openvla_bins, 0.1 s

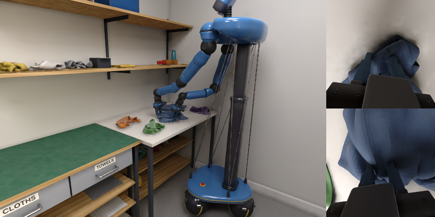R 86 79 1842, -39 84 37, 72 3 69, 31. L -42 50 1964, 6 90 42, 72 -33 60, 38. Base. Camera 1383, 1 -97 -25

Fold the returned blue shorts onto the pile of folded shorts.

128 128 128 128 128 130 107 128 128 128 128 128 128 83 128 128 128
